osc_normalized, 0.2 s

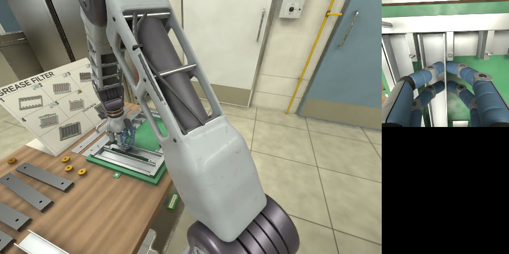R 837 -79 29, -1 1 -100, 37 -93 -1, 0, tips 19 -8 146, 18 8 146, -18 8 146, -18 -8 147. Base. Camera 277 126 535, 53 -58 -62, -74 -67 0

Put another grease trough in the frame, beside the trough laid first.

[0.000, 0.000, 0.000, 0.000, 0.000, 0.000, 0.97, 0.000, -0.021, -0.002, 0.000, 0.017, -0.003, 0.000, 0.017, -0.003, 0.000, -0.018, -0.002, 0.000, 0.000, 0.000]
